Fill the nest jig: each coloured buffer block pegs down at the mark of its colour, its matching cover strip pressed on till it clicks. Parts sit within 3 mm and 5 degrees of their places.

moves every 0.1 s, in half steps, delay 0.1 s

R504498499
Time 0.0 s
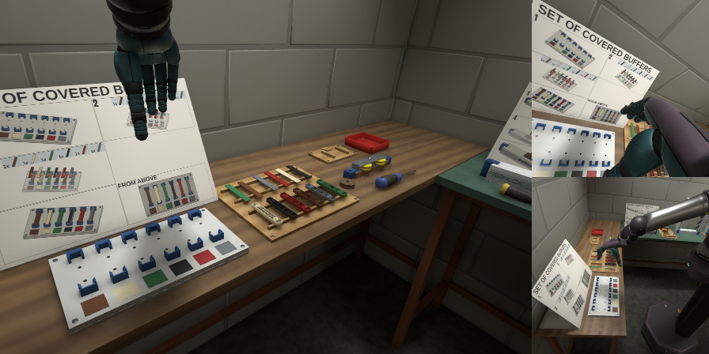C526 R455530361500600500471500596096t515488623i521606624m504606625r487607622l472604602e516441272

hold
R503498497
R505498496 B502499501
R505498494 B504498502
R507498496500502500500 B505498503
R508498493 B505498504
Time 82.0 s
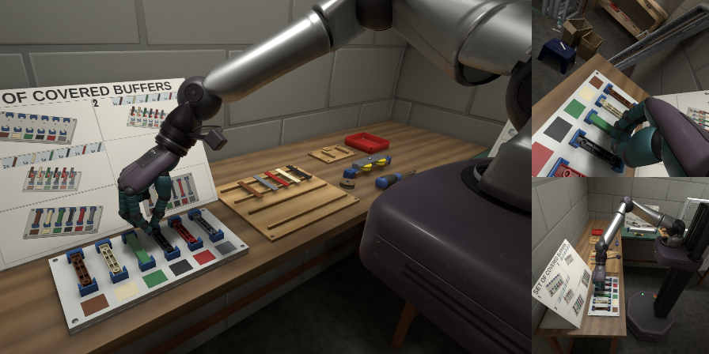C526 R452580370499600500422500438005t515538624i524558626m506557625r490541560l479541554e547486404

R591498611r500500502l500500502
R591498613
R591500613r500500502l500500502
R591500613499500502500r500500502
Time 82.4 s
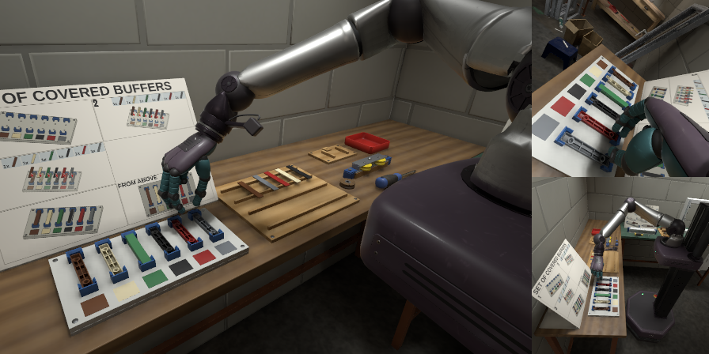C526 R465580388498600499422498438021t515529624i524565626m506565625r490541564l478540557e565490408

R591500613
R591500613l501499501e577536498
R589500612498500501500
R585504606
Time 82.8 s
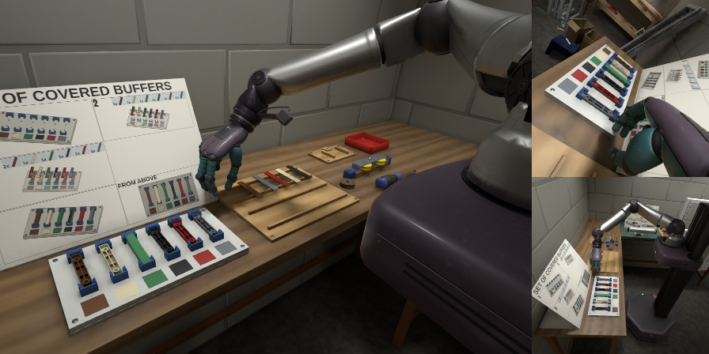C526 R481580408497600498422496438022t515529624i524566626m506565625r490540566l479539559e582496408

R578512596498500501500
R558526571
R538536543
R519532522
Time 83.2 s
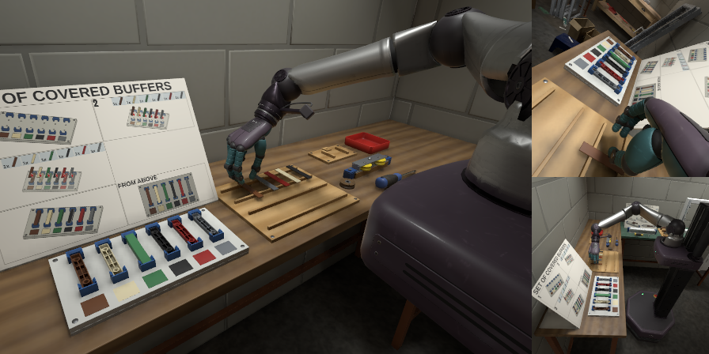C526 R491582422496600497422495438022t515529624i524566626m506565625r490540566l479539559e587500408

hold
hold
hold
hold
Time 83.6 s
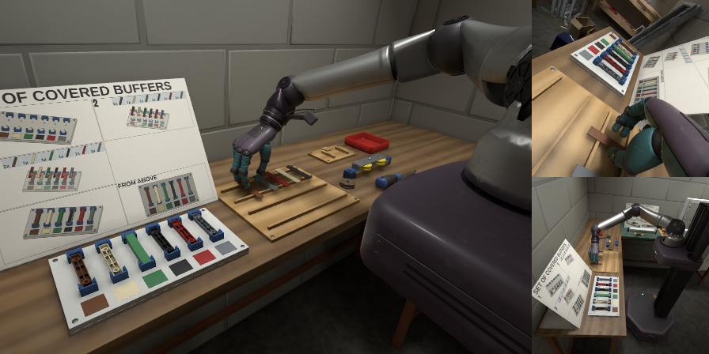C526 R494586425496600497422495438022t515529624i524566626m506565625r490540566l479539559e587502408

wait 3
R499500498
hold
hold
R499510498
R499522498
R497530497
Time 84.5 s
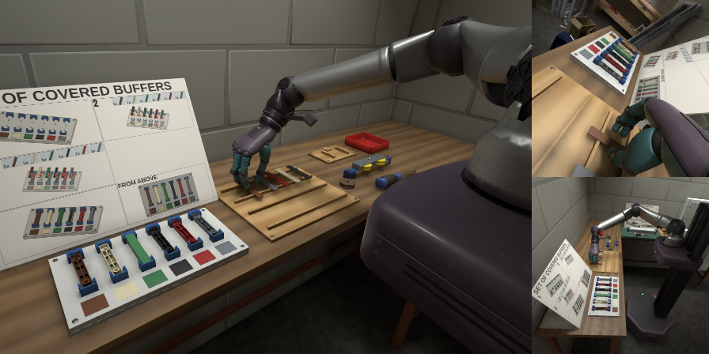C526 R493587425497600497422495438022t515529624i524566626m506565625r490540566l479539559e587503408

R498528499
R499518498
R499510498
hold
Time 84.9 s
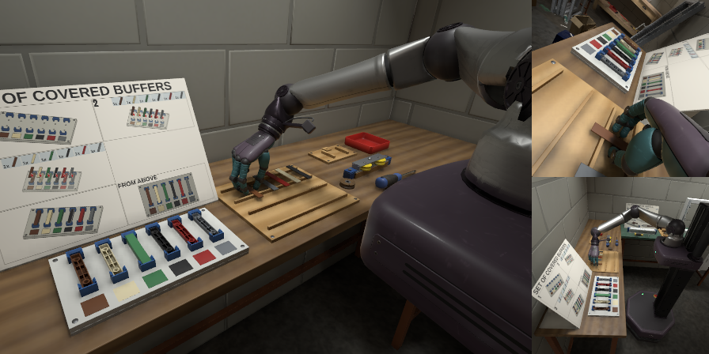C526 R493591425497600497422495438022t515529624i524566626m506565625r490540566l479539559e586505408

Rt500504501i500494500m500495500
hold
Ri500494500m500494500
Rt500504500i499498500m500498500
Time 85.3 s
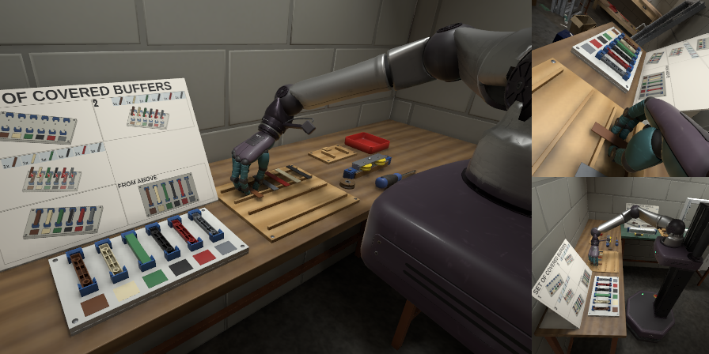C526 R493591425497600497422496438015t515531625i524560626m506561626r490540566l479539559e585505408

Rt500507498i499497499m500497499
Rt500513496i499495498m500495498r500500497l500500498
R501498498t501516494i499492497m500493496
R501480498t501514495r500500497l501500497
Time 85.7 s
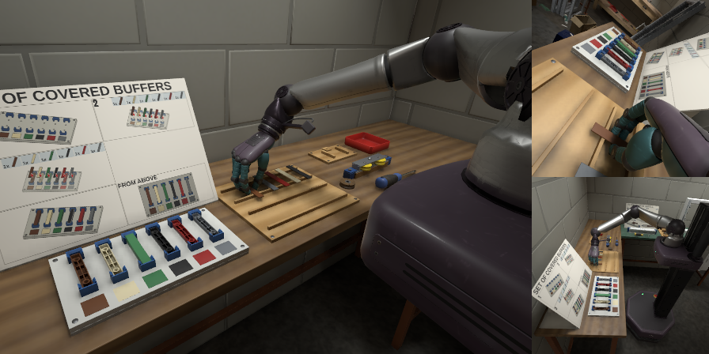C526 R493591425497600497422496438011t515534624i524559625m507559625r490540564l479539558e585506408

R498460492t501514496m499492497r500500497
R483442478r500500497l501501498
R464438456r500500497l500500498e492464500
R442452429
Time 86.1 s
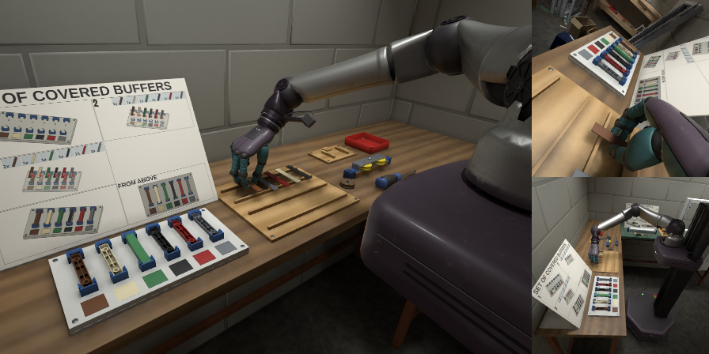C526 R492585423496600497422495438011t515533625i524559625m506559625r490540561l479540555e586502408

R423472408m500494497r500500497l500500498
R411486395
R407494390
R407496388r500501498l500501498
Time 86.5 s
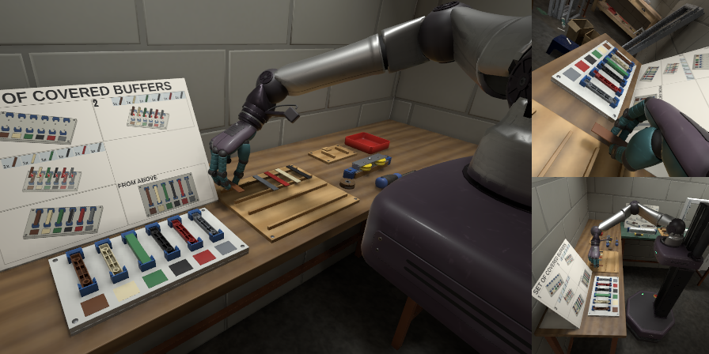C526 R480581409497600497422496438011t515533625i524559625m506559625r490540558l479540553e581497409

R406498386
R406500386e412486497
R406498386r499501499l500501499e406486492
R408498385e400488487
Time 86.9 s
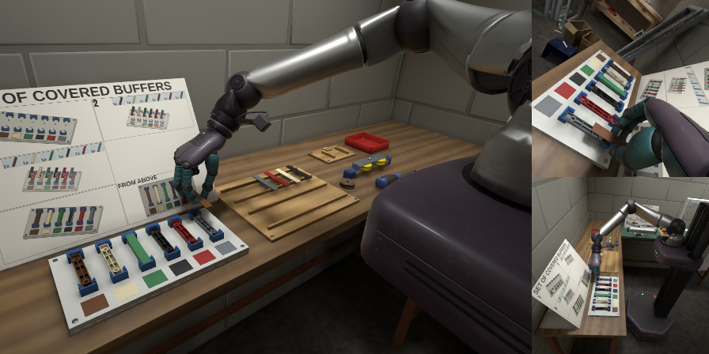C526 R465581392497600497422496438011t515533625i524559625m506559625r490541557l479541551e568493409

R407498388
R407498388t502515495r500502500
R407498388
R406498386
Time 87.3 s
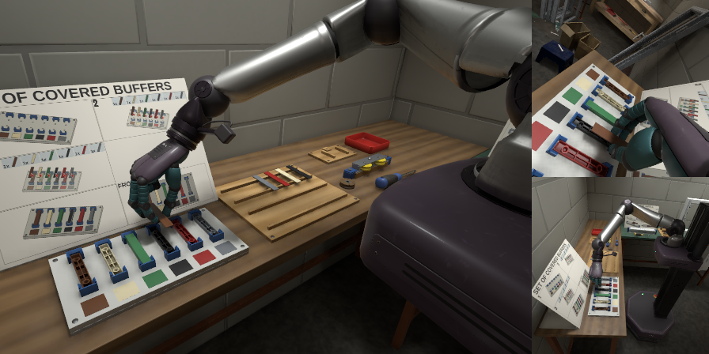C526 R450581374497600497422496438010t515534625i524559625m506559625r490543556l478541551e551491406

R409498387
R412500392
R421504402
R439516426
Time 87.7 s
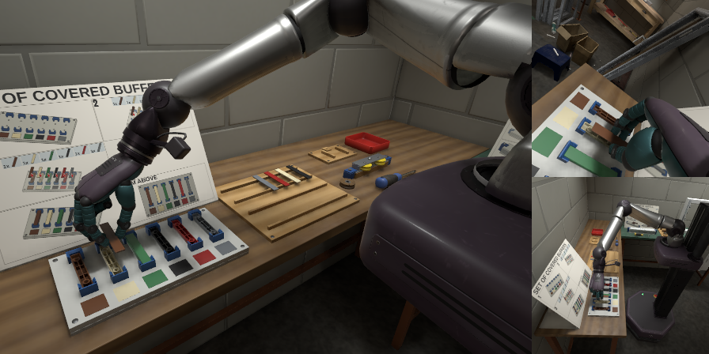C526 R435581357497600497422496438010t515534624i524559625m506559625r490543556l478541551e533488399

R460528449
R480526473
hold
hold
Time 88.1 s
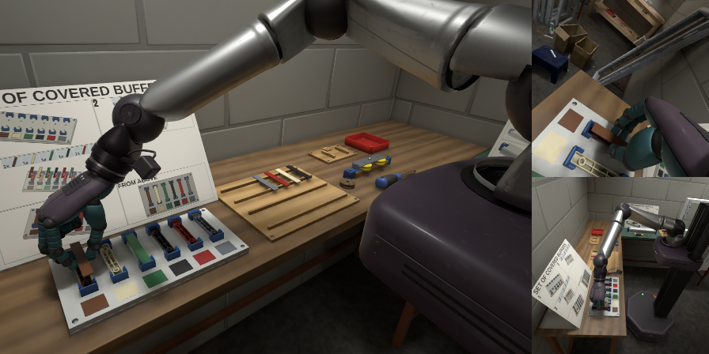C526 R428585349497600497422496438010t515534624i524559625m506559625r490543556l478541551e523490394

hold
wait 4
R504498501
hold
hold
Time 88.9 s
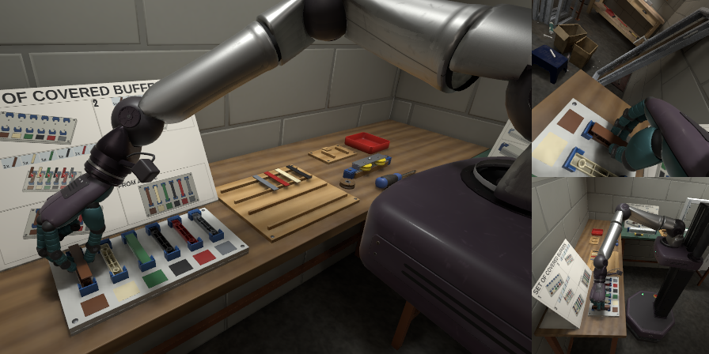C526 R428585348497600497422495438010t515534624i524559625m506559625r490543556l478541551e522490394

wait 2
R501504498
R499510496
R499516496
R499518498
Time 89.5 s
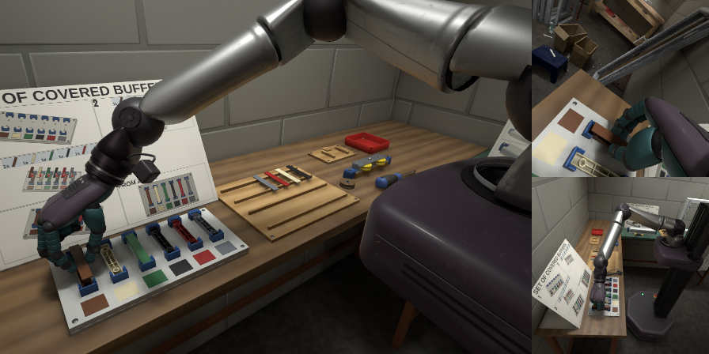C526 R428586348497600497422495438010t515534624i524559625m506559625r490543556l478541551e522491393

R502516499
R502510499t501511497i499495499m500494498
Rt500504499i500498499m500498499
R502502499t500499500i500501500m500501500
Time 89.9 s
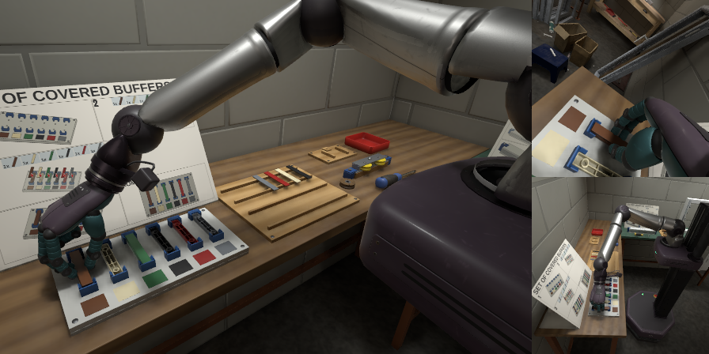C526 R428589348497600497422495438011t515534624i524559625m506559625r490543556l478541551e521493393

Rt500497500i500503500m500503500
Rt500496500i500504500m500504500
hold
Ri500502500m500502500r500498502l500499501
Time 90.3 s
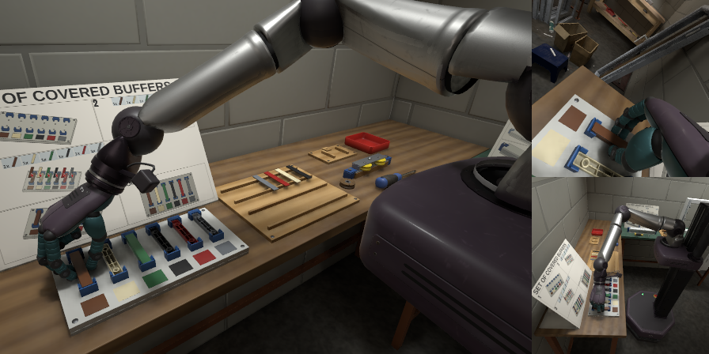C526 R428589348497600497422496438016t515531625i524562625m507562625r490543556l478541551e521493393

Rm500501500r500499503l500499503
R504496499t500501500r500498507l501498506
R504488499i500501500r500500504
R504480499t500506500i500495500m500495500r500499506l501499506
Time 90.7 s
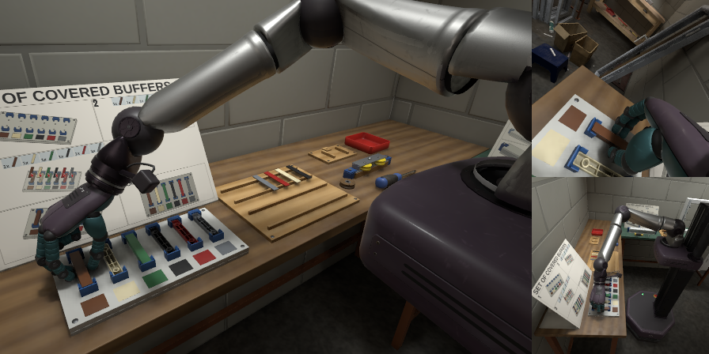C526 R428589348497600497422495438020t515529625i524563625m507564625r490542560l478540554e521493393

R502474499503500497500t500506500r500499504
R502474499507500494500t500506500m500495500
Rt500503499m500498499
R503488497t500508498i499496499m500496499r500500499l500500499
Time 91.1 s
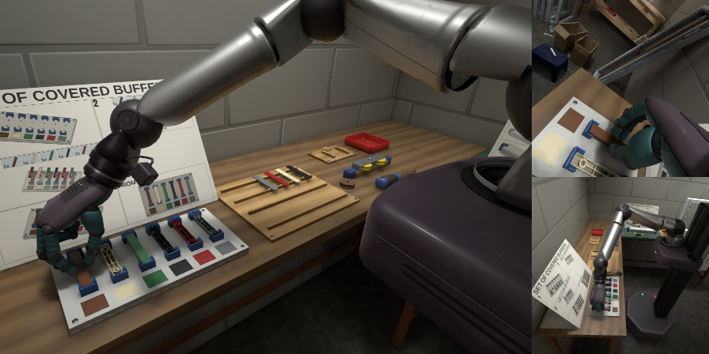C526 R428586348498600498422497438009t515535625i524559625m507559625r490540566l479539560e521490393

R504494499501500498500t500503499i499499500m500498500r499500500l500500499
Rt500506498i499497499m499497499r500500498l500501498
Rt500501501i500497501m500496501r500500501l500500501
hold
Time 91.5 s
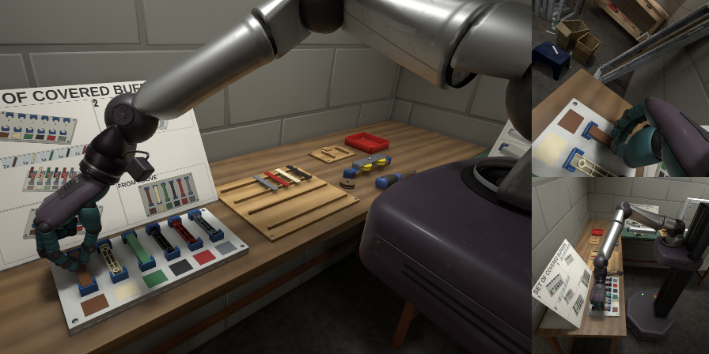C526 R428585348500600500422500438000t515541623i523556625m506555624r490540565l479539558e520488391

Rt500500501i501496500m500496500
R502500499t500499500i500498499m500499499
R502504499t500506498i499496498m500496498r500500499l500500499
R502512499t501511496i499495498m499495497r500500497l501500497
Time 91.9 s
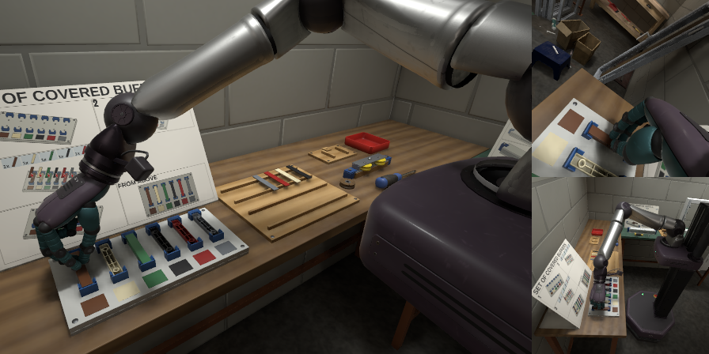C526 R428585348500600500422500438000t515541624i524552625m506552625r490540566l478539560e520488391

R502518499t501514495i499493498m499493497
R502524499t500504499i500498500m500498500r500500497l501501497
R502528499t500501500i499499500m500499500r500500497l501501497
R504534501t501506498i499498499m500497499e495532504
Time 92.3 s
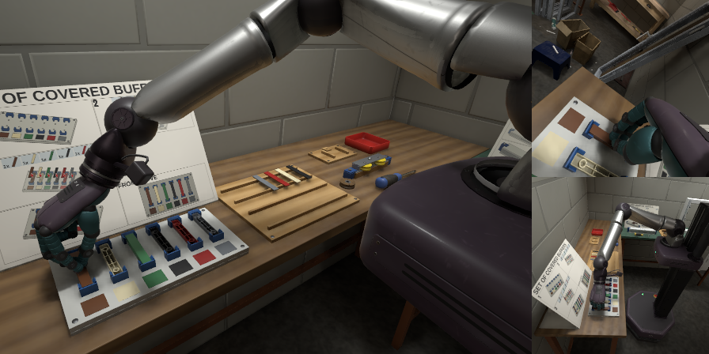C526 R428586348500600500422499438000t515543623i524550625m506550625r490540563l479539556e519489391

R504536501t501512495i499495498m499495497r500500497l500500498
Ri499495498l500500498
Rr500501497l500500498
Rt501512496l500501498
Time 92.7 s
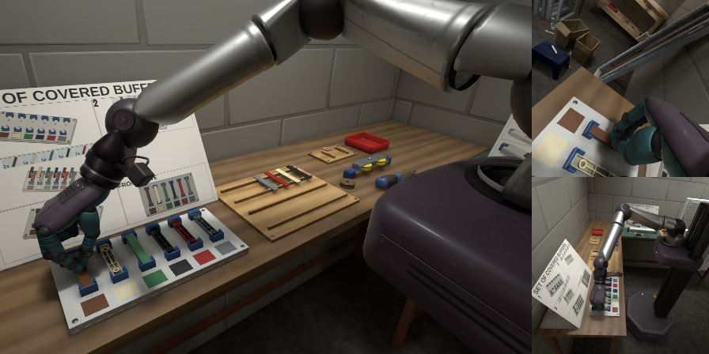C526 R428587348499600499422499438000t515543623i524550624m505549624r490540559l479540554e519491392

hold
Rr500501498l500501499
R506530500
R506512500
R507492502r499501499l500501499
R510474505
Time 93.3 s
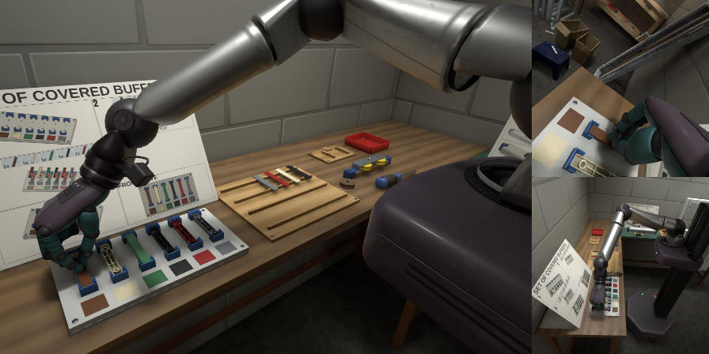C526 R428587348499600499422499438000t515544623i524550625m505549624r490542557l478541552e519490392

R517458514
R535452536t501505498i499499499m500500499r500500502l500499501
R557464558t500494500i501507500m501508501r500498506l501499503
R577478584t500487501i501512501m501513501l501497506
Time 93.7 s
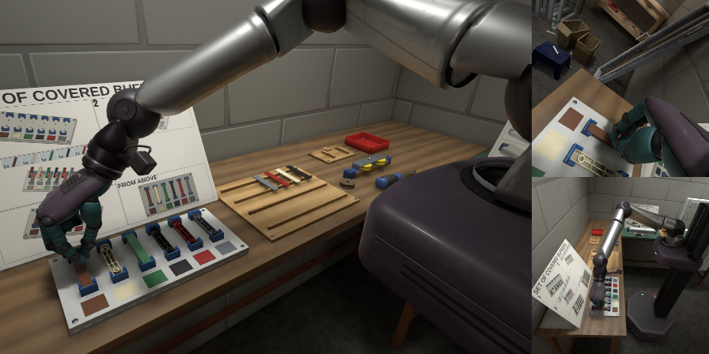C526 R430582350500600500422500437000t515544623i524551625m505550624r490542556l478542551e522486393

R589490599498500501500t500487501m501512501r500499507l501498507
R595496606i499507501
R596498609499500502500r500500502
R598500609r500500502l500500501e619526543
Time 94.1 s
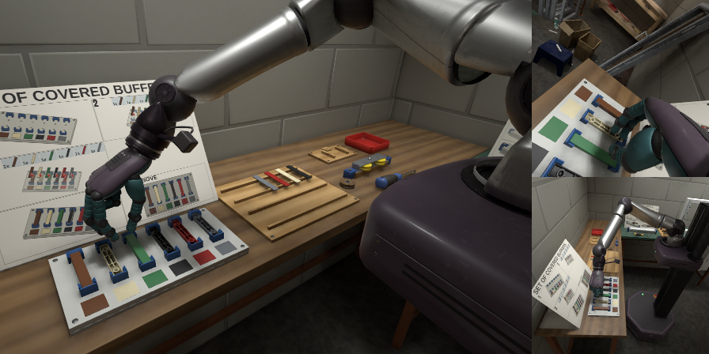C526 R442580365499600500422499438017t515531624i525563626m506563625r490540565l479539558e538486401

R598498609
R598500609498500501500
R599500611
R599500611498500501500
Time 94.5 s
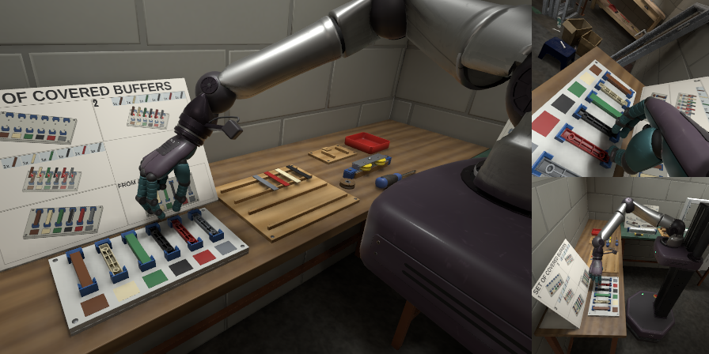C526 R457580382498600499422498438019t515530624i524564626m506564625r490540566l478539559e556489407

R599498611
R598498609499500502500
R598500609e588534501
R597500611
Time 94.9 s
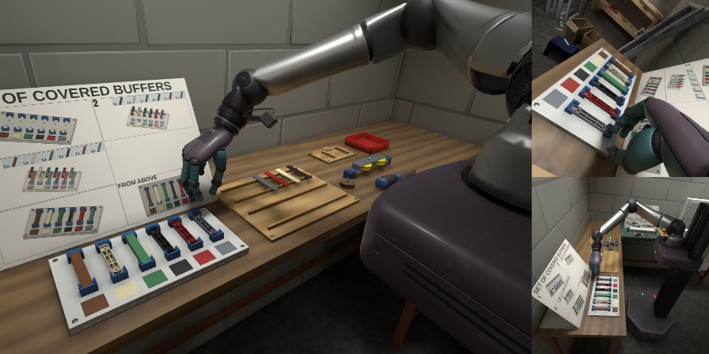C526 R472580399498600498422497438019t515530624i524564626m506564625r490540566l478539559e572493409

R596500609
R598500609498500501500
R598500607
R592504602
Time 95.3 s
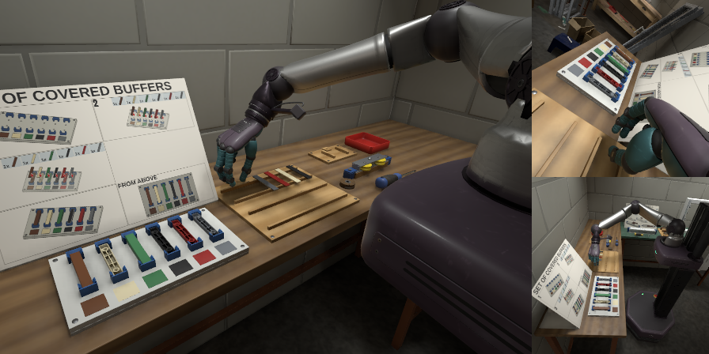C526 R487580417497600498422496438019t515530624i524564626m506564625r490540566l478539559e584497408

R583510592
R561526568
R540536545
R521532521
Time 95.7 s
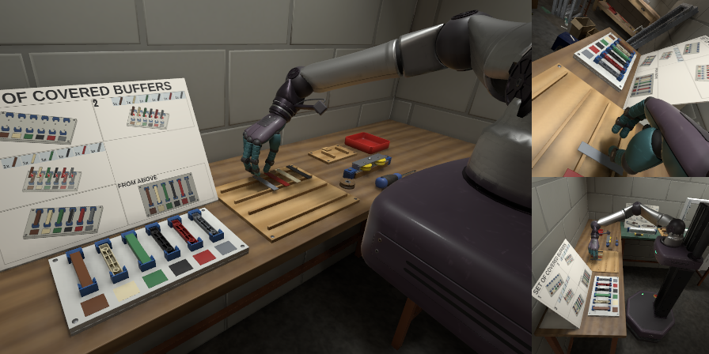C526 R500582432496600497422495438019t515530624i524564626m506564625r490540566l478539559e590501407

R509520508
hold
hold
hold
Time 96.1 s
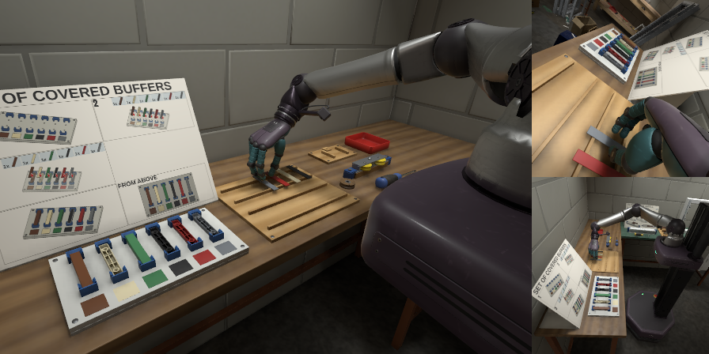C526 R503586435497600497422495438019t515530624i524564626m506564625r490540566l478539559e590503408

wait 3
R499498498
hold
hold
R499512496e500516500
R497522497
R497530497500498500500
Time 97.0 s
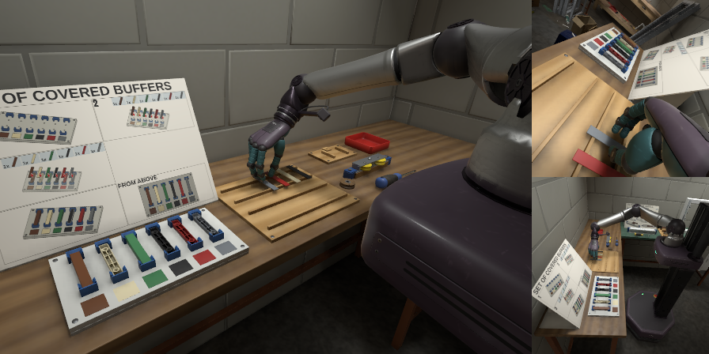C526 R503587435497600497422496438019t515530624i524564626m506564625r490540566l478539559e589504408

R497528497
R499520496
hold
hold
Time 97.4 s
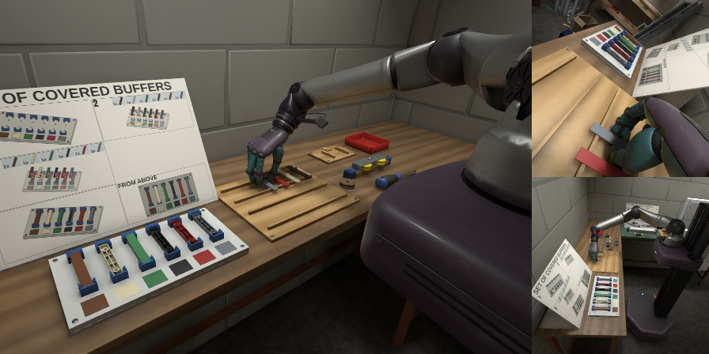C526 R502591435497600497422496437019t515530624i524564626m506564625r490540566l478539559e588507408

Rt500504500i500494499m500495500
hold
Rt500504500m500495500
Rt500502500i500499500m500500499
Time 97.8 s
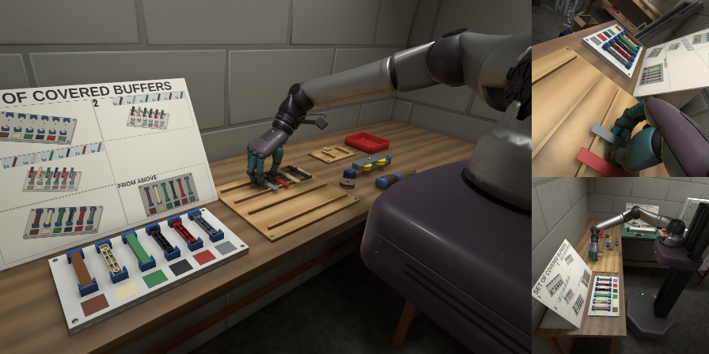C526 R502591435497600497422496437013t515532624i524559625m506560625r490540566l478539559e588507408

Rt501507498i499497499m500498499r500500498l501500499
Rt501513496i499494498m500495498r500500497l501500497
R501496498t501514495m499494497
R501480498i499492497m499493497r500500497l501500497
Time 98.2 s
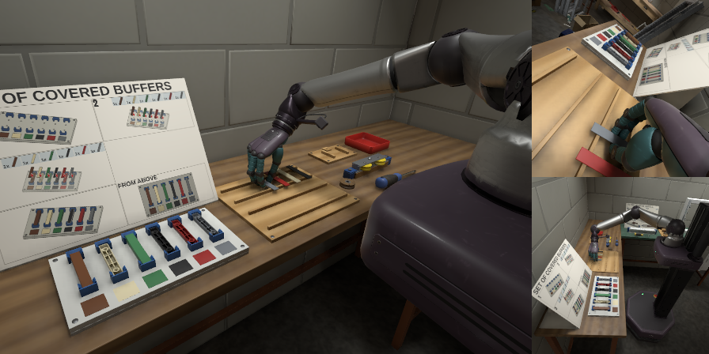C526 R502591435497600497422496437011t515534624i524559625m507560625r490540564l479539557e588507408

R498462494t501513496r500500497l501501497
R490444480
R478438461i499493498r500500497l500500498
R461450432m500494498l500500498
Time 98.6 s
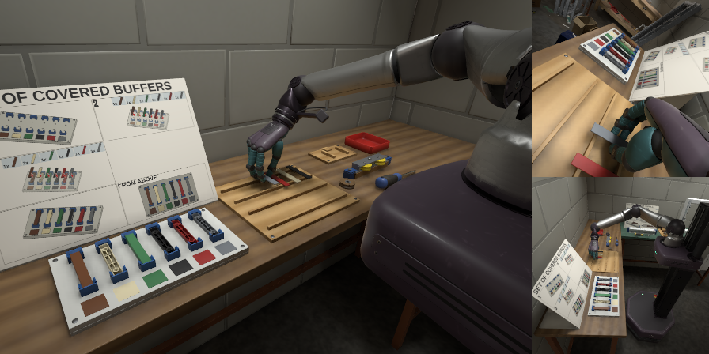C526 R501585433497600497422496437011t515534624i524559625m506559625r490540561l479540554e589504408

R446470407r500501497l500500498
R437486389e488478501
R432494382e478478502
R432496380r500501498l500501499e474482503
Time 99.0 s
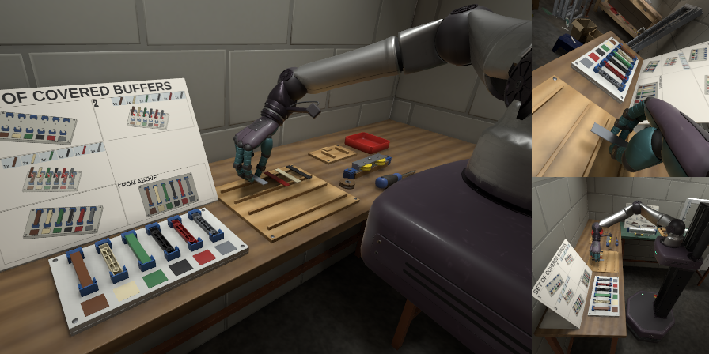C526 R493581420497600497422496437011t515534624i524559625m506560625r490541558l479540552e589498407

R431498378e459476504
R431498378e451474504
R432500380e443474504
R436502387r499501499l500501500e438478503
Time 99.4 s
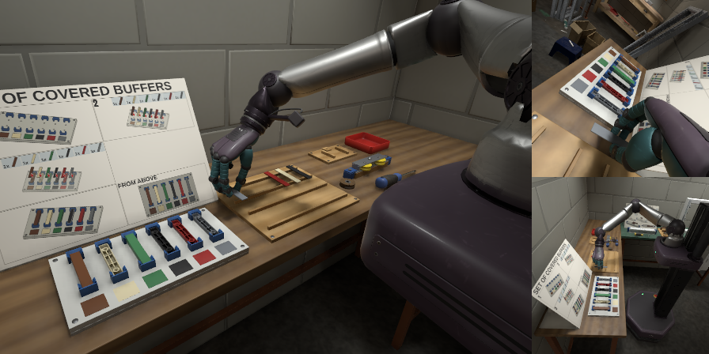C526 R482581401497600497422496437011t515534624i524559625m506560625r490542556l479541551e583494408

R443506398
R459518422
R472528448501502502500
R485526471
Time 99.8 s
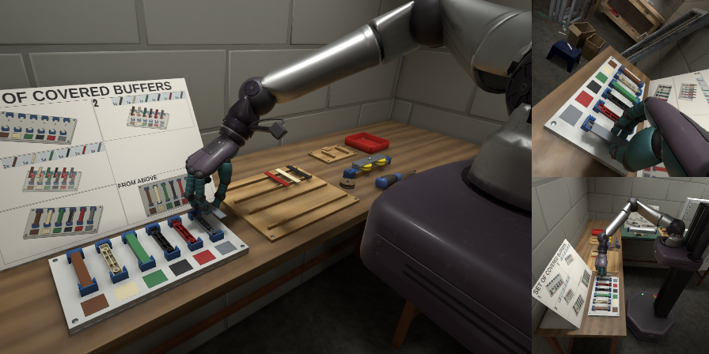C526 R473582386497600497422496437011t515534624i524559625m506560625r489543556l478542551e573491408

hold
hold
hold
hold
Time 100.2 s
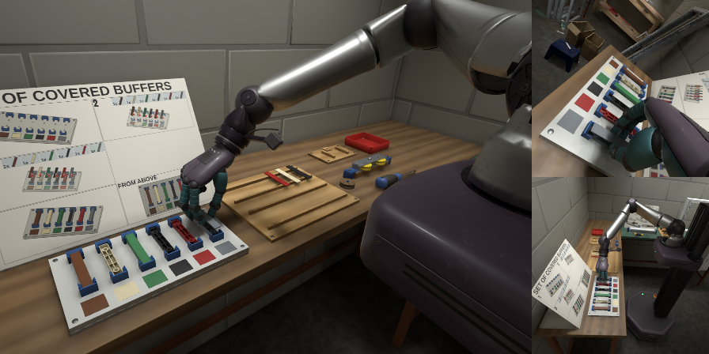C526 R472585383496600497422496438011t515534624i524559625m506560625r489543556l478542551e570492409

R502506499500506500500
R500512500500510500500
R500518500
R500518500500506500500
R501516498
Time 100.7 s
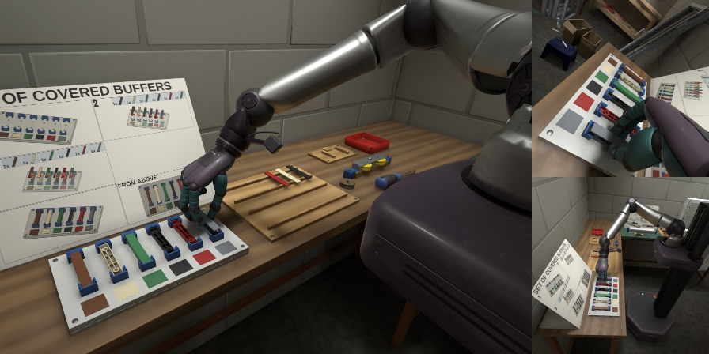C526 R472587384496600497420496440011t515534624i524559625m506560625r489543556l478542551e570492409

R502510499t502510497i499494498m500495498
R502506499t501504499i499498499m500498499
Rt500499500i500501500m500501500
Rt500497500i500503500m500503500
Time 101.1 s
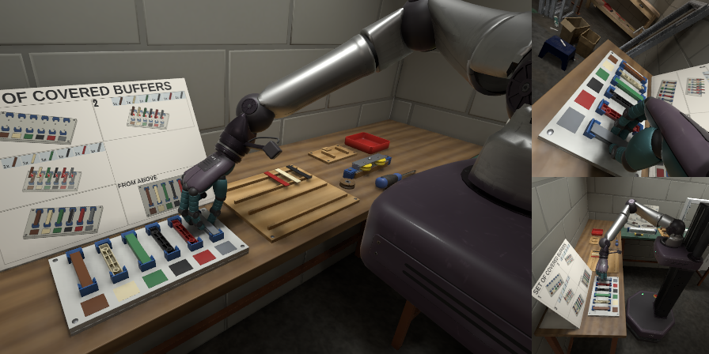C526 R472589384496600497419496442012t515533624i524559625m506560625r489543556l478542551e570493409

Rt500497500i500504500m500504500
hold
Ri500503500r500499502l500499502
Rr500499504l501498503
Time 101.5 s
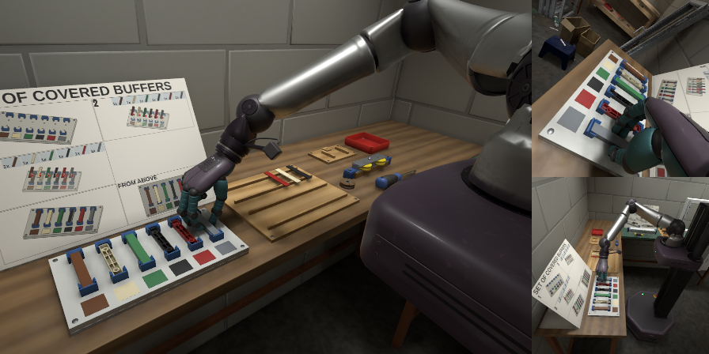C526 R472589384497600497419496442018t515530624i524563625m506564625r489543556l478542551e569493409

R501496498r501497505l501498505
R501490498t500499500r500499506l500499503
R501482498t500504500i500495500m500495500r500499506l500499505
R501476498503494497500
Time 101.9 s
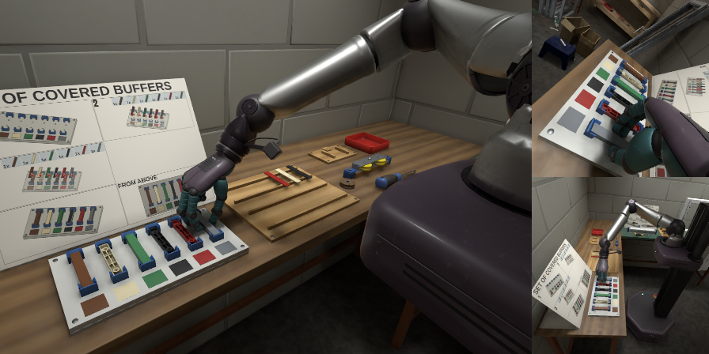C526 R472589384497600497419496442020t515530624i524564625m506564625r490540562l478539556e569493409

R501474498507490494500i500495500m500495500l501500503
R501480498507490494500t500504500i500496500m500496500
Rt500502500i499499500m500499500
Rt500507498i499496499m500497499r500501498l500500499
